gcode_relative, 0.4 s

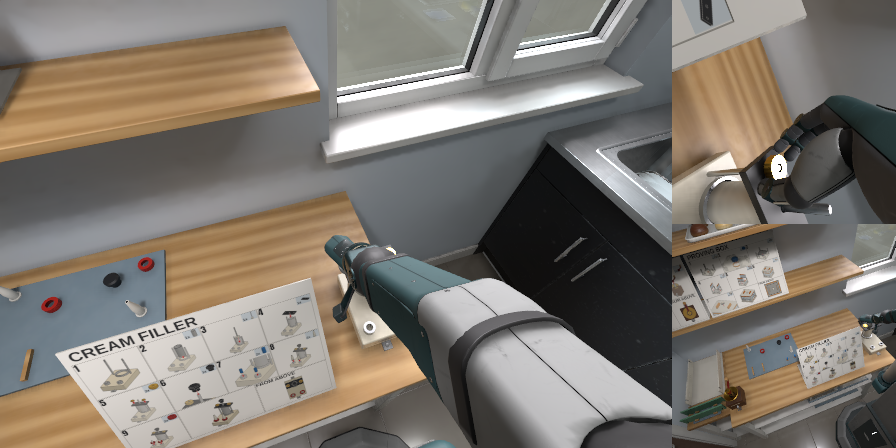R 94 544 176, 29 10 -95, -33 95 0, 34, tips 15 23 124, 21 71 125, 4 71 125. Base. Head 72 54. Camera -37 242 787, 18 55 -81, 95 -31 0

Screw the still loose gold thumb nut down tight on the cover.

G91 G1 X0.5 Y0.1 Z-0.5 A0.1 B-0.3 C0.0 S19.1
M100 (thumb) 0.5 4.6 0.0
M100 (index) -0.3 -10.3 0.2
M100 (middle) 0.0 -7.6 -0.2
